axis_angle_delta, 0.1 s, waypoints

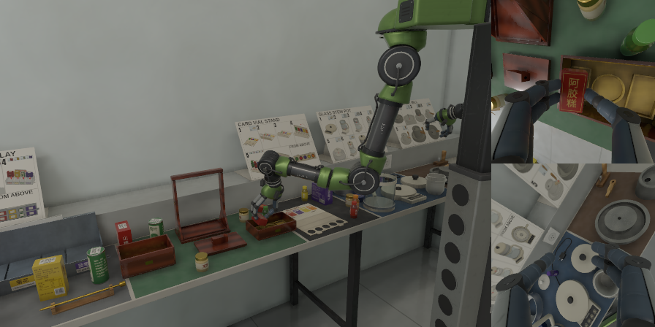R 609 -338 311, 70 -12 -71, -49 -79 -35, 54, tips 0 -36 145, 12 35 146, -12 35 146. L 319 623 80, 4 42 -91, 30 -87 -39, 31, tips 0 23 145, 12 -24 146, -12 -24 147. Base. Camera -921 849 664, 95 -13 -27, -15 -99 -4

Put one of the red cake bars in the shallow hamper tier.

right position: 0.0 0.0 0.0; rotation: 0.03 0.89 0.45 0.4; gripper: 5.5; thumb: 0.0 -0.1 0.0; index: 0.0 0.0 0.0; middle: 0.0 0.0 0.0
left position: -0.3 -0.1 -2.7; rotation: 0.31 -0.95 -0.01 4.1; gripper: 1.6; thumb: 0.0 -1.5 -0.5; index: 0.0 1.2 -0.4; middle: 0.0 1.4 -0.4
base: 0.0 0.0 0.0
